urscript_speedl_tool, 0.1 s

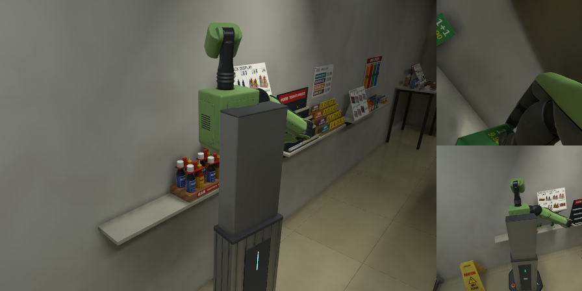R 235 734 1830, 11 84 53, -70 -31 64, 0, tips 15 40 123, 17 52 124, 7 44 64, -10 41 57. Base. Camera 844, 1 36 93, 100 -2 0

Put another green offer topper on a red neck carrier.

speedl(in_tool([0.086, 0.072, -0.062, 0.10, -0.13, 0.16]), a=5)
rq_move(255)
set_thumb([0.000, 0.000, 0.000])
set_index([0.000, 0.000, 0.000])
set_middle([0.000, 0.000, 0.000])
set_ring([0.000, 0.000, 0.000])
set_base([0.000, 0.000, 0.00])
